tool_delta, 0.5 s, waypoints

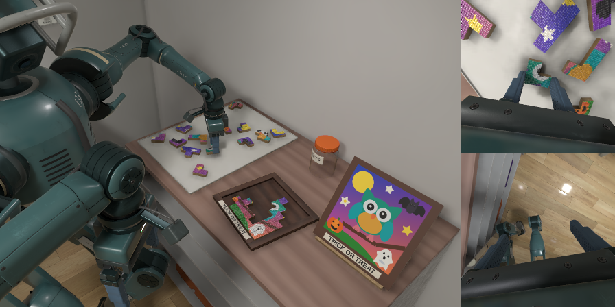R -145 506 349, 0 100 0, -20 0 -98, 110. L -50 732 991, 0 100 1, -18 0 98, 44. Base. Camera 756, 0 61 79, 100 -1 0

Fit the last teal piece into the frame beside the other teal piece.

L499497481500500498497 B500500500
